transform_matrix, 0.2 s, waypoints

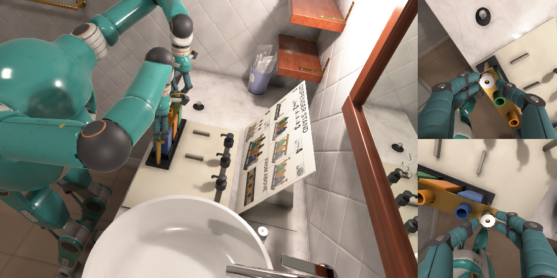R 387 5 158, 0 0 -100, 41 -91 0, 27, tips 0 -23 145, 12 22 147, -12 22 147. L 386 239 157, 1 -1 -100, 84 -54 1, 28, tips 0 23 145, 12 -21 147, -12 -22 147. Base. Camera 583 -647 773, -5 73 -68, 98 18 12
right matrix: 0.913 0.408 -0.004 0.387 0.408 -0.913 0.000 0.005 -0.004 -0.002 -1.000 0.158; gripper: 0.027; thumb: 0.000 -0.023 0.145; index: 0.012 0.022 0.147; middle: -0.012 0.022 0.147
left matrix: 0.542 0.840 0.008 0.386 0.840 -0.542 -0.009 0.239 -0.004 0.012 -1.000 0.157; gripper: 0.028; thumb: 0.000 0.023 0.145; index: 0.012 -0.021 0.147; middle: -0.012 -0.022 0.147
base: 0.000 0.000 0.000

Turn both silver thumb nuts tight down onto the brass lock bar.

right matrix: 0.608 0.794 -0.004 0.387 0.794 -0.608 -0.002 0.005 -0.004 -0.002 -1.000 0.158; middle: -0.012 0.021 0.147
left matrix: 0.093 0.996 0.011 0.386 0.996 -0.093 -0.005 0.239 -0.004 0.012 -1.000 0.157; gripper: 0.027; thumb: 0.000 0.023 0.146
